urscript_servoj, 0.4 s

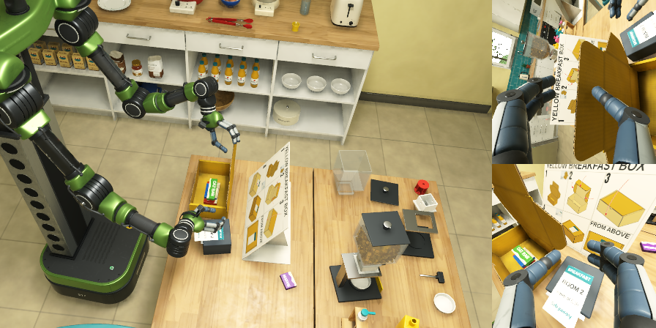R joints 17 31 57 69 -105 9, 709 -190 993, 61 66 -43, 73 -68 0, 39, tips 0 -29 145, 12 28 147, -12 28 147. L joints -6 26 99 26 -109 -5, 704 51 1134, 72 -52 -45, -55 -5 -83, 54, tips 0 36 145, 12 -35 147, -12 -35 147. Torso joints 703. Base. Camera 904 -1119 2395, -7 65 -76, 98 18 6
servoj([0.2942, 0.5357, 0.9997, 1.2084, -1.8351, 0.1614]) # right
rq_move(176) # right
set_thumb([0.000, -0.029, 0.145]) # right
set_index([0.012, 0.028, 0.147]) # right
set_middle([-0.012, 0.028, 0.147]) # right
servoj([-0.0978, 0.4614, 1.7351, 0.4483, -1.8970, -0.0818]) # left
rq_move(145) # left
set_thumb([0.000, 0.036, 0.145]) # left
set_index([0.012, -0.035, 0.147]) # left
set_middle([-0.012, -0.035, 0.147]) # left
set_torso([0.703])
set_base([0.000, 0.000, 0.0000])

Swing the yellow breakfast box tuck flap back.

servoj([0.2941, 0.5359, 0.9990, 1.2083, -1.8348, 0.1606]) # right
set_thumb([0.000, -0.028, 0.145]) # right
servoj([-0.0896, 0.4507, 1.6565, 0.4397, -1.8194, -0.1283]) # left
rq_move(144) # left
set_index([0.012, -0.036, 0.147]) # left
set_middle([-0.012, -0.036, 0.147]) # left
set_base([0.000, 0.000, -0.0002])
